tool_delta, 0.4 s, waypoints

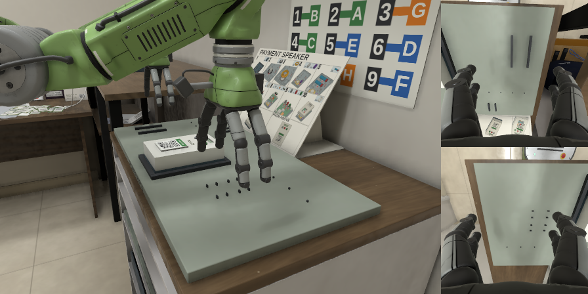R 18 195 449, 0 100 1, -47 -1 88, 126, tips 18 -73 147, 18 73 146, -18 73 146, -18 -73 146. L -190 193 915, 0 100 0, -45 0 90, 126, tips 19 74 147, 18 -74 147, -18 -74 147, -18 75 146. Base. Camera 1184, 0 36 93, 100 -1 0

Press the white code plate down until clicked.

R508492500501500500500t500498500i500501500m500501500r500499500 L500501500500500500500t500499500i500500499m500500500r500500500 B500500500
